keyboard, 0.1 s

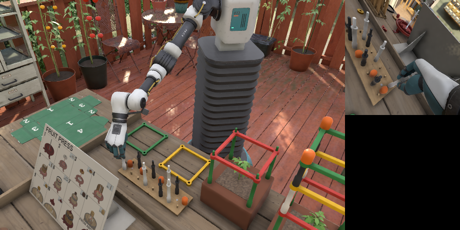R -206 762 760, 0 100 0, -17 0 -98, 5, tips 15 37 125, 25 57 126, 6 56 125, -10 40 63, -21 39 57. Base. Camera 869, 0 59 81, 100 0 0

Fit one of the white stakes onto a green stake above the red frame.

> r18 x5 ring 0 0 -2
